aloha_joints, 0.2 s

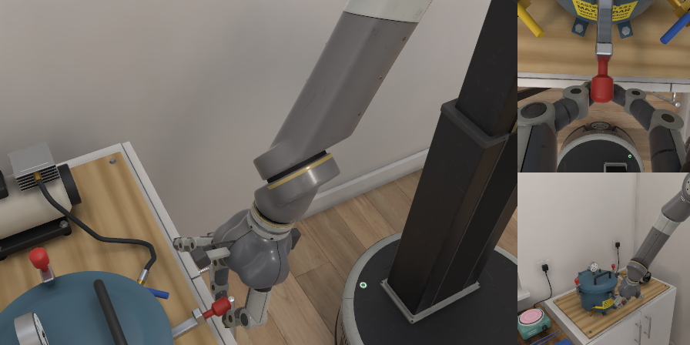R joints 99 55 6 97 -33 9 111, 17 -661 877, -2 -36 -93, -100 1 2, 6, tips 0 -16 176, 30 123 158, 0 13 178, -30 123 158. Torso joints 887. Camera 408 -818 1622, -60 32 -73, 47 88 0
[1.723, 0.965, 0.111, 1.685, -0.572, 0.162, 1.943, 0.04, 0.000, -0.016, 0.176, 0.030, 0.123, 0.158, 0.000, 0.013, 0.178, -0.030, 0.123, 0.158, 0.887]

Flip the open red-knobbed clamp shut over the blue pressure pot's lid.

[1.757, 0.928, 0.156, 1.694, -0.670, 0.205, 2.000, 0.04, 0.000, -0.016, 0.176, 0.030, 0.125, 0.157, 0.000, 0.013, 0.178, -0.030, 0.125, 0.157, 0.886]
